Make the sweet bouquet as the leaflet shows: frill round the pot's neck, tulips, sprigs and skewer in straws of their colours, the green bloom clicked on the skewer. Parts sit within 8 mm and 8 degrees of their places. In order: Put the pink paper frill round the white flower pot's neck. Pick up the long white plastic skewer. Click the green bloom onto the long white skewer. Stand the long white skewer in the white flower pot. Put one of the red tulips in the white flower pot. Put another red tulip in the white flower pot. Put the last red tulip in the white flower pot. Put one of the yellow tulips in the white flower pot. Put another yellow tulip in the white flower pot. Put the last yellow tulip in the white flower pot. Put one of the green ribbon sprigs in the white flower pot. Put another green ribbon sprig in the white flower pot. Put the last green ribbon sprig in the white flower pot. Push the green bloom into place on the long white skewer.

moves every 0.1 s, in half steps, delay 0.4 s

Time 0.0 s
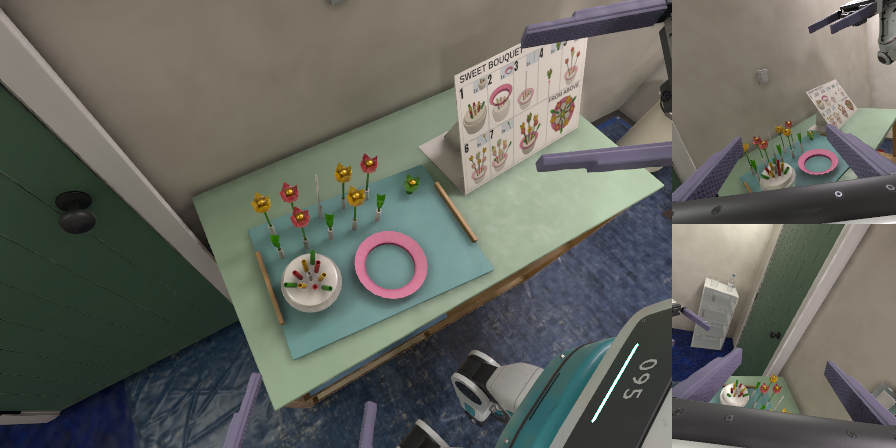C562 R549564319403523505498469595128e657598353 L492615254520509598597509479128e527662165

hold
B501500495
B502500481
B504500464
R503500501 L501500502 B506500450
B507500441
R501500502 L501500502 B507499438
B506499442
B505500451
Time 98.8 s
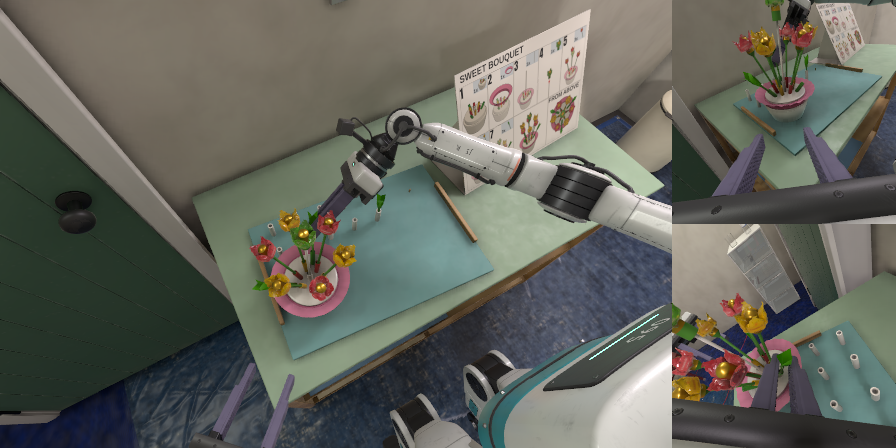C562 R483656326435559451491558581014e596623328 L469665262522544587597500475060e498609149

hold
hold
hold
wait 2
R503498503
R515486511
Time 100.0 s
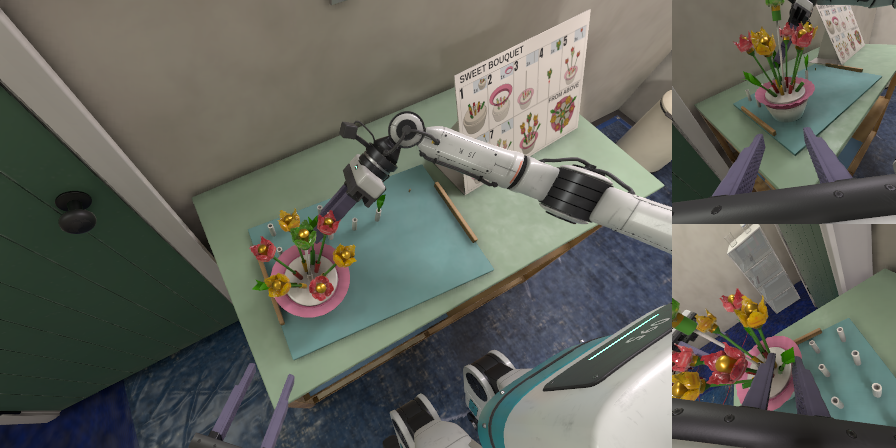C562 R485657325435559451491558581026e597625329 L469665262522544587597500475060e498609149

R579512542533506491500e574504522
R579512542533504491500e571502517
R579512542533506491500e571498517
R577512540533506491500
R566522540533506491500
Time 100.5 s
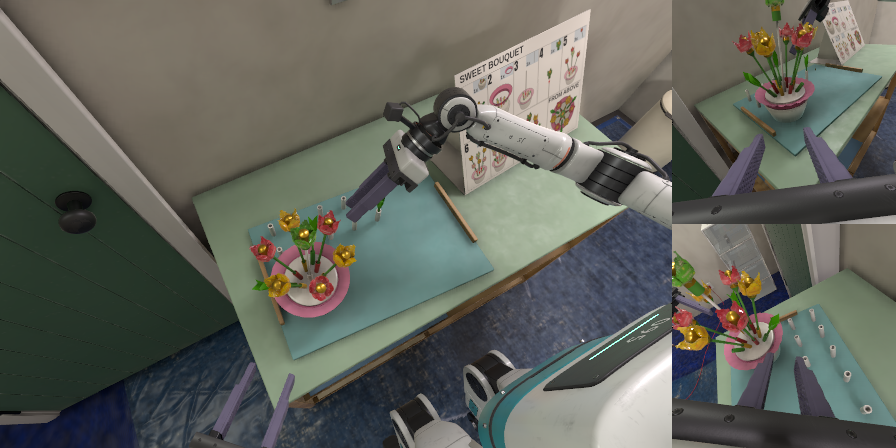C562 R506654338437571470499538593032e617626338 L469665263522544587597500475060e498609149

R550534538529504493500
R519542525517502495500
R492540512507502497500
R488524503
hold
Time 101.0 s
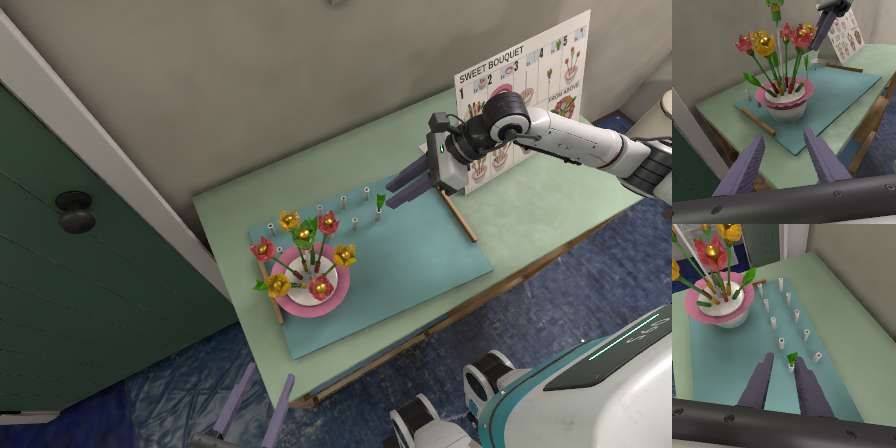C562 R526658350441581499506506600032e636625342 L469665263522544587597500475060e498609149

hold
hold
R490512502
R482524503
R479530502
R478530500500500500497
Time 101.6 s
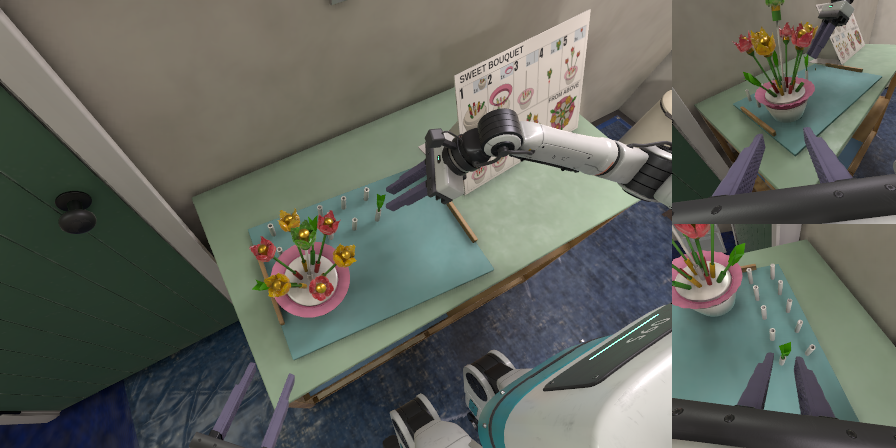C562 R526665352443582504508500600032e637627341 L469665263522544587597500475060e498609149

R481528501
R486522501
R492512501501500502500
hold
R500500500500500500497
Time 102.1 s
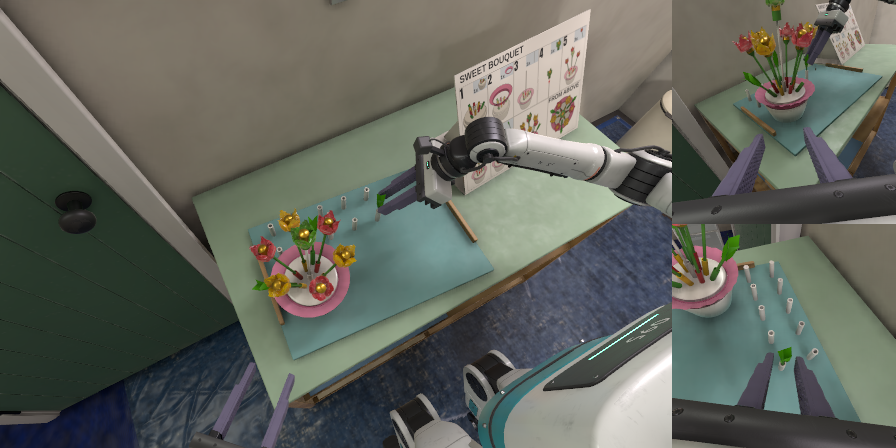C562 R522670352443582504507500600032e633629340 L469665263522544587597500475060e498609149

hold
R500500500500500500497
hold
R500500500500500500497
hold
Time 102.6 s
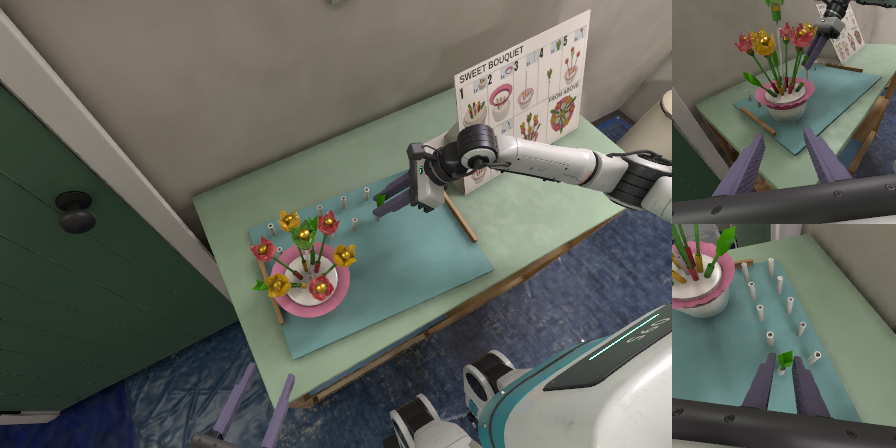C562 R520674353443582504507500600026e632631339 L469665263522544587597500475060e498609149

R500500500500500500497
hold
R500500500500500500497
hold
R500500500500500500497
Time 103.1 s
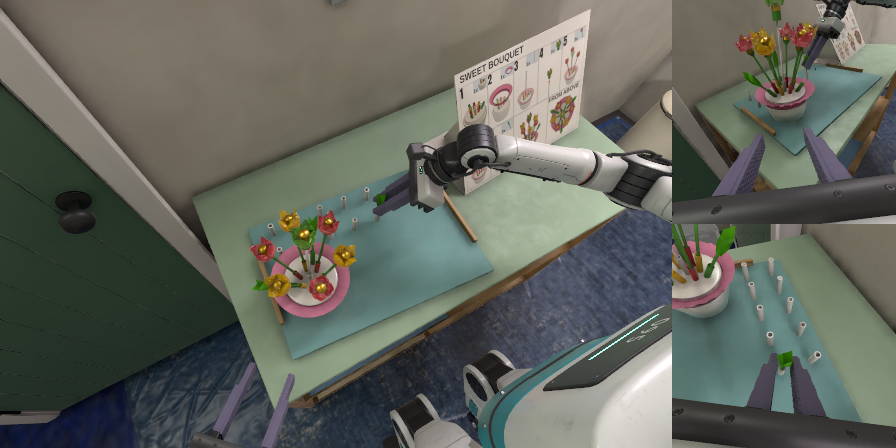C562 R520674353443582504507500600020e632631339 L469665263522544587597500475060e498609149

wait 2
R500496500
R500478500
R499456498500500500497
R500430496
R503416490503496501497
R506420465509488505500
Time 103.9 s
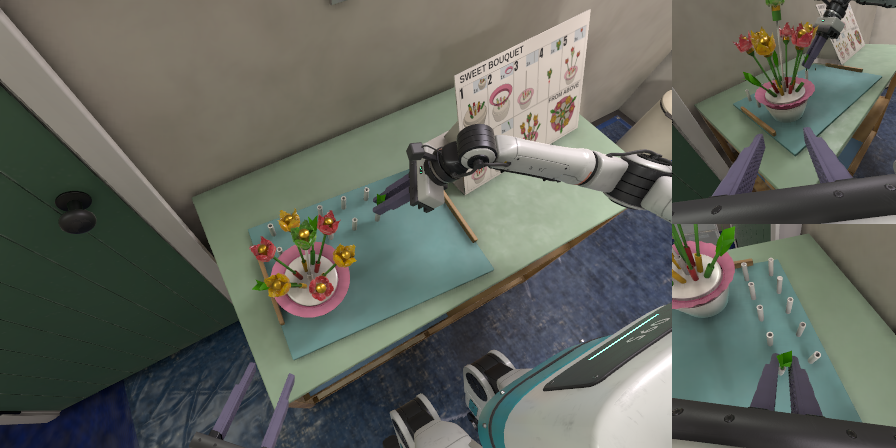C562 R520674353443582504507500600015e632631339 L469665263522544587597500475060e498609149

R508436439513480510500
R506452424518476512500
R503462421518474512500
R497470422518474512500
R490476422518474512500
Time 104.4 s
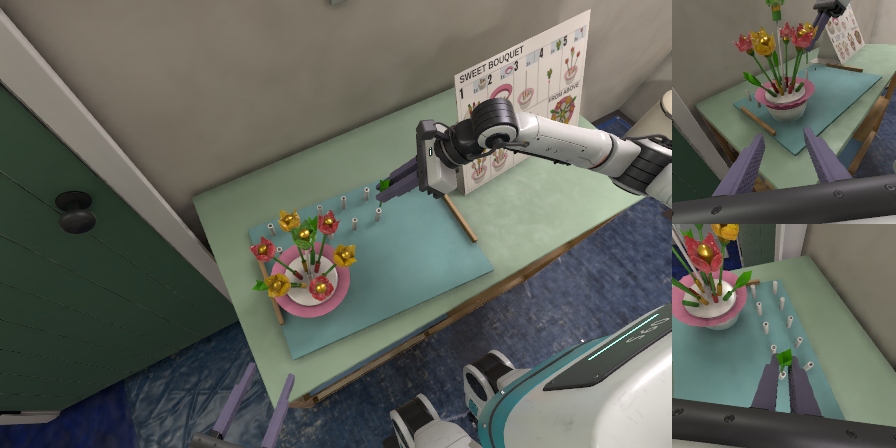C562 R520656349441581505503497600014e632624343 L469665263522544587597500475060e498609149

R485482424518474512497
R481486426518474512500
R477492425518474512500
R471496428518474512500
R465502428518474512500
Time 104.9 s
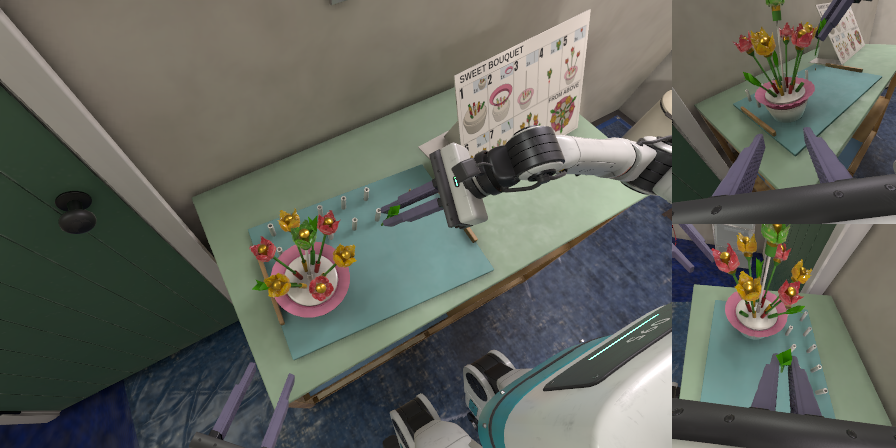C562 R520645327431572503481478596014e635624343 L469665263522544587597500475060e498609149

R461508429519474514500
R456512434517474515500
R456516440515476511500
R464520458512484508500
R472520479507490506500
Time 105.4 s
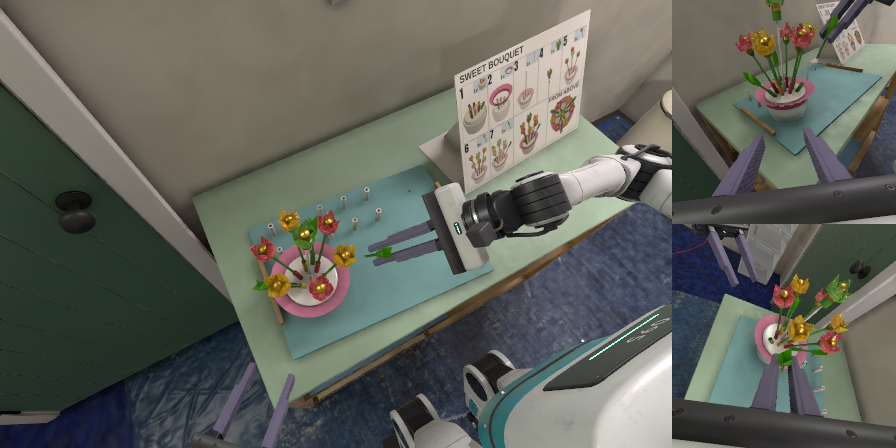C562 R513643307423563497462458583014e628627341 L469665263522544587597500475060e498609149

R486512491503494503500
hold
R500500500
hold
R499502503
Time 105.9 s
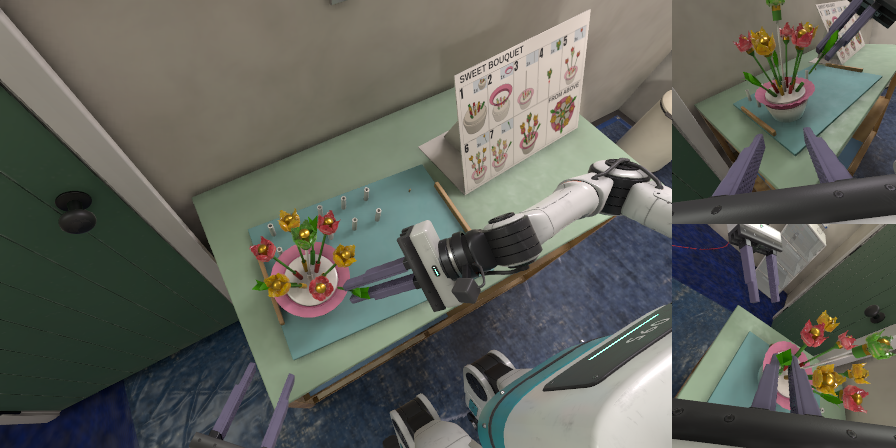C562 R502648293418557490453444569014e620631336 L469665263522544587597500475060e498609149

R493510505
R490520506497500499500
R488520507
R490518508
R490518508
R487520510
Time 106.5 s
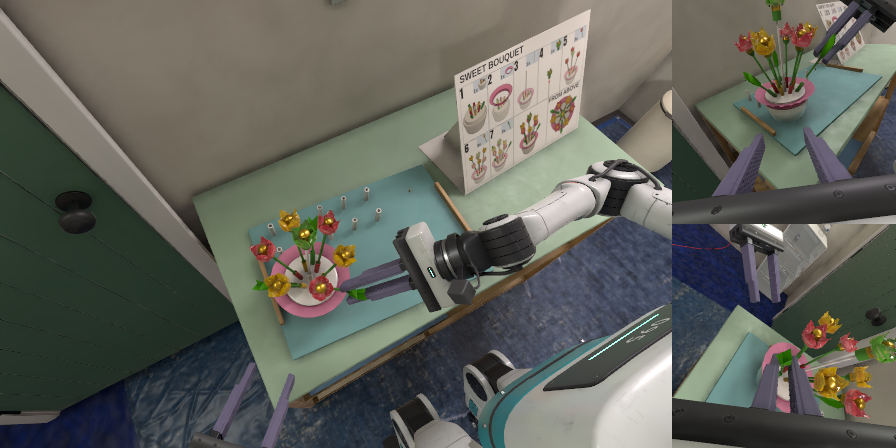C562 R501649294418556490453444568014e620632336 L469665263522544587597500475060e498609149

R486522508
R487524510
R492514507
hold
R500500500
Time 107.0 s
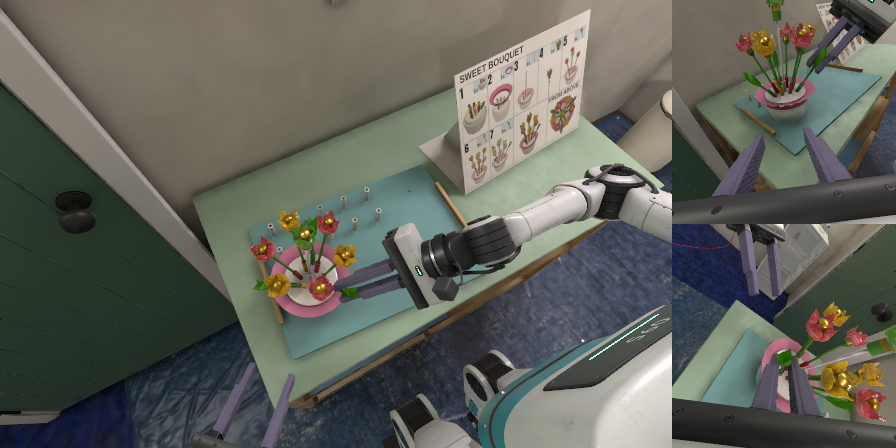C562 R498655296418557489452445568014e619633335 L469665263522544587597500475060e498609149

hold
R500500500500500500512
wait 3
R504498500
R520486503
R539472506
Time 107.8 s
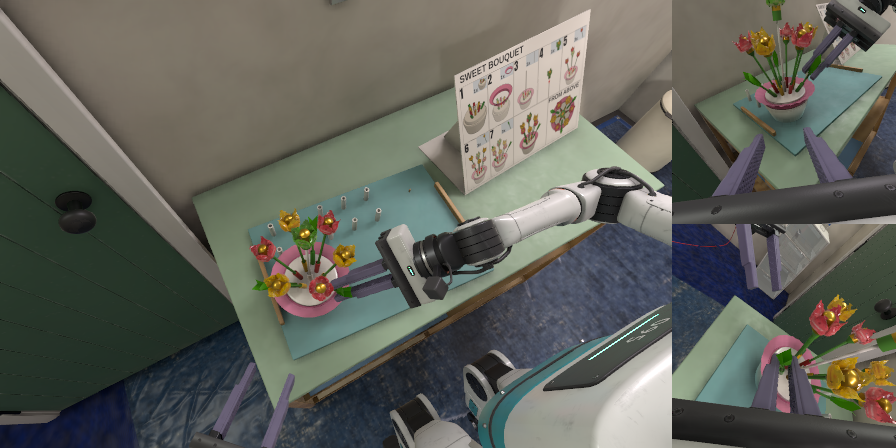C562 R496658297418557489452445568014e619634334 L469665263522544587597500475060e498609149

R562458510
R579448516499500498528
R587450528497502497500
R586458543493504494500
R583470557491506493500
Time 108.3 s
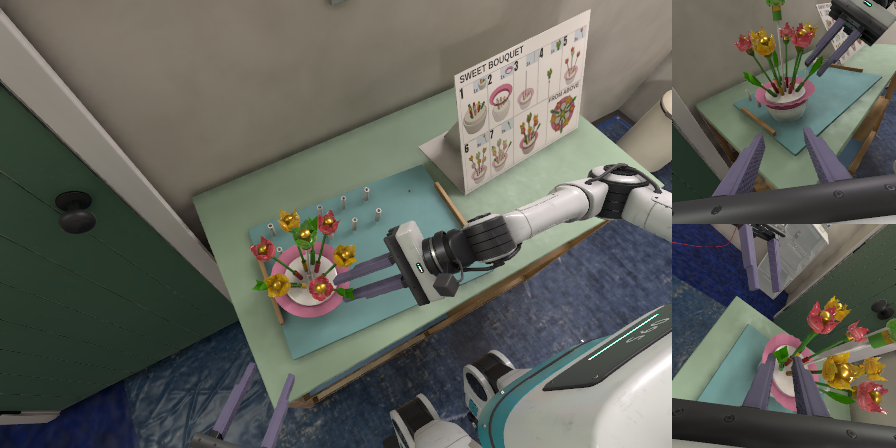C562 R499656297418557489452445568026e622633336 L469665263522544587597500475060e498609149

R579480568487508490500
R577484573485510489500e593452506
R572484577483510490500
R564478578480512487500
R544470573477514486500
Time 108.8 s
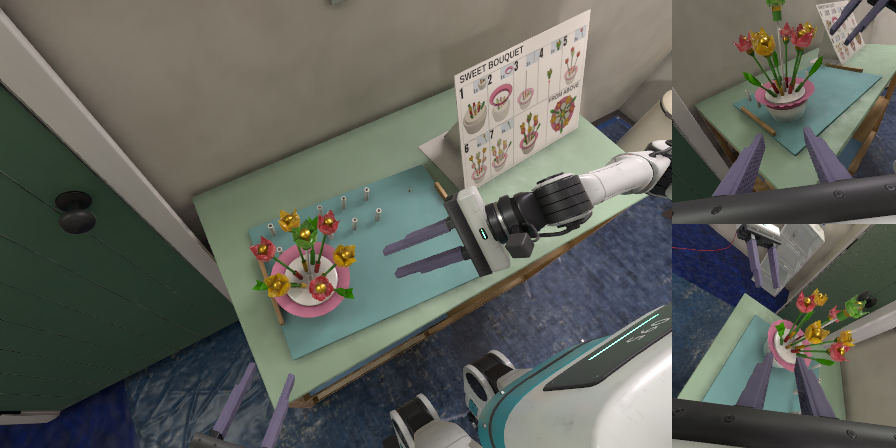C562 R524643308420559489453449572045e644625343 L469665263522544587597500475060e498609149

R499460546476516484500
R454456514478516483500
R421460486481512486500
R410466469487510490500
R406470460491508493500
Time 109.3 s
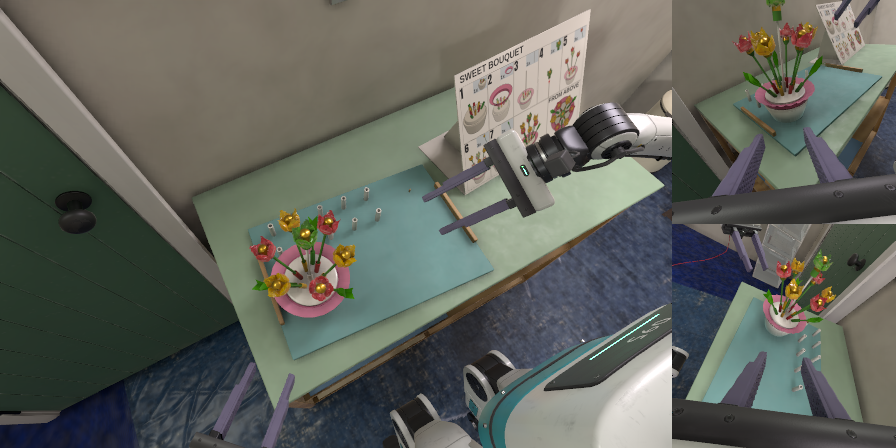C562 R542637328426566487457469585054e664613343 L469665263522544587597500475060e498609149

R406470458491508495500
R407472457491508495500
R406472458492506497500
R407472457492506497500
R413474460492506497500
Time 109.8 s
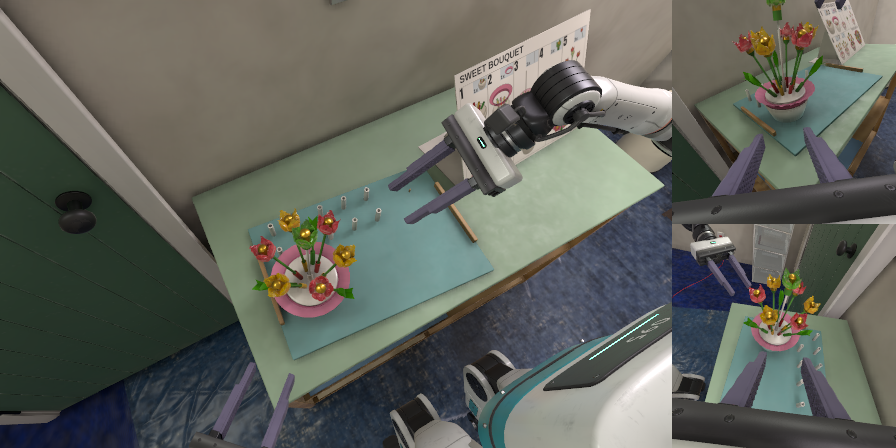C562 R525627325432571483464487592054e636606349 L469665263522544587597500475060e498609149

R429478468495506498500
R451484479497504499500
R475492491498502501500
hold
hold
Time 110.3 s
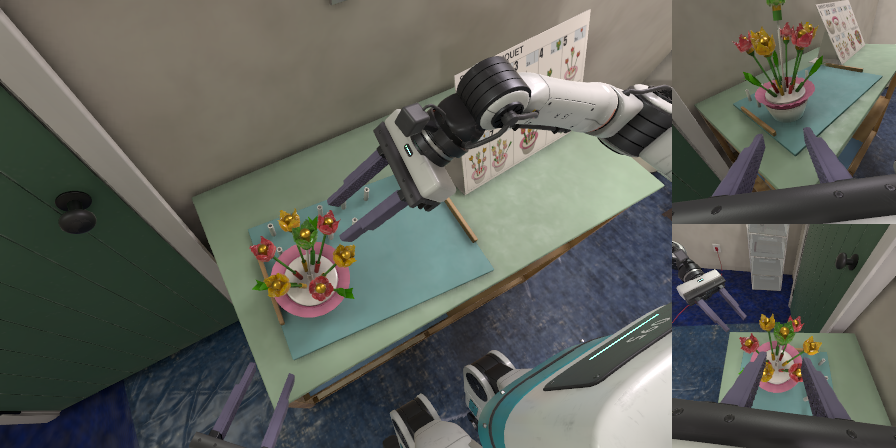C562 R496619312436574480469498595054e607598343 L469665263522544587597500475060e498609149

hold
R490512497
R483522494501500502500
R477528492
R477526492
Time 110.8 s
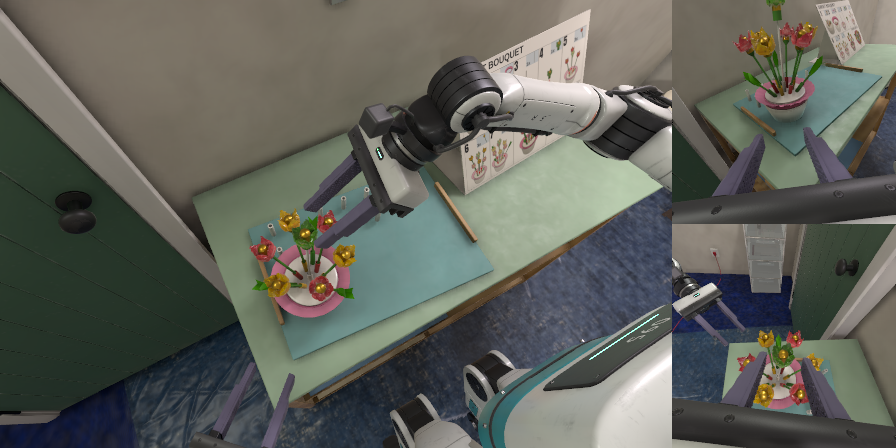C562 R490617310436574480471500596054e601595340 L469665263522544587597500475060e498609149

R480524493
R483520496
R488512498
hold
hold
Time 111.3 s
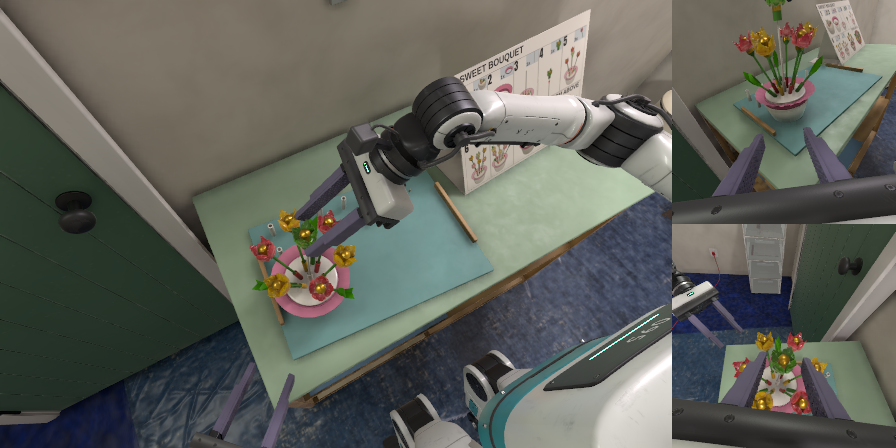C562 R485622308435574480471500596054e598597338 L469665263522544587597500475060e498609149

R502498499500500500497
hold
R500500500
hold
R500500500500500500497
R500500500500500500497
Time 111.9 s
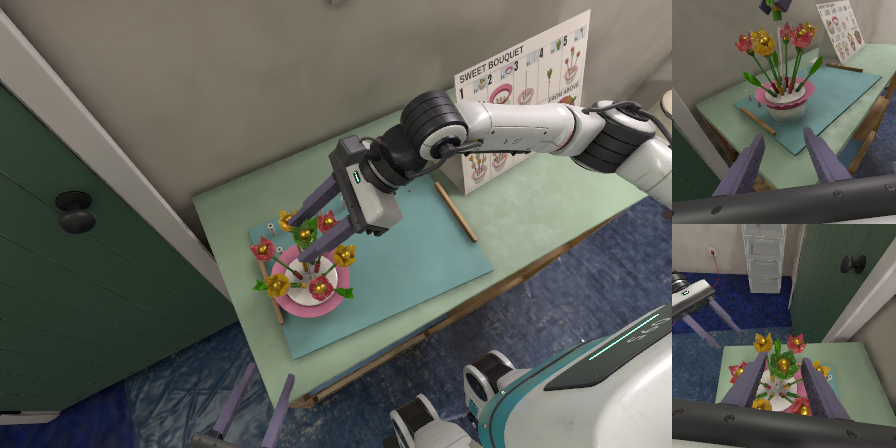C562 R483625307435574481471500596054e596599336 L469665263522544587597500475060e498609149

R500500500500500500497
R500500500500500500497
R500500500500500500497
R500500500500500500497
R500500500500500500497
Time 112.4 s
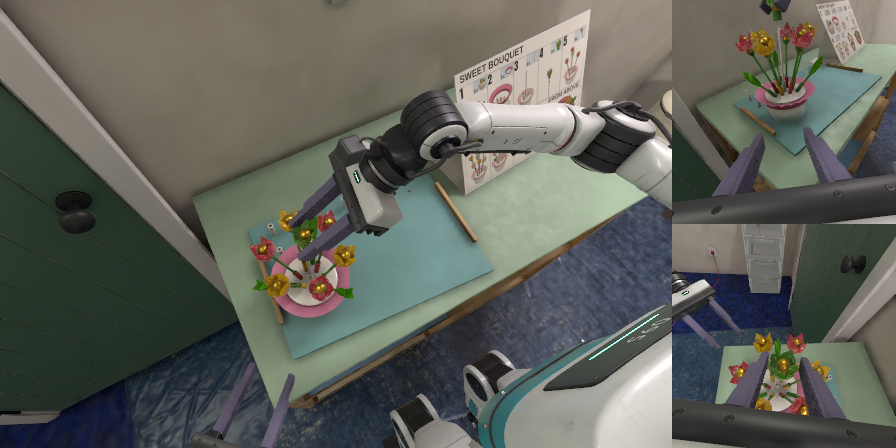C562 R483625307435574481471500596048e596599336 L469665263522544587597500475060e498609149

R500500500500500500497
R500500500500500500497
R500500500500500500497
R500500500500500500497
hold
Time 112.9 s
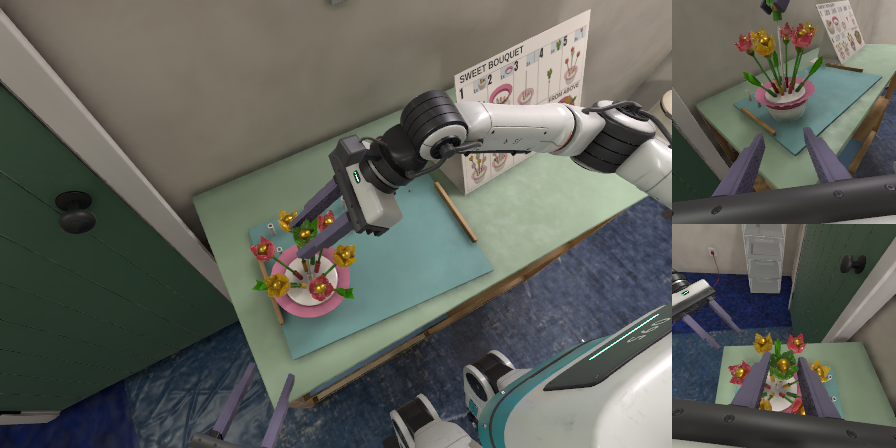C562 R483625307435574481471500596039e596599336 L469665263522544587597500475060e498609149

R500500500500500500497
R497498499
R496496495501500497500
R493498494502500495500
R493500494501500493500
R495502493
R499504496501500497518
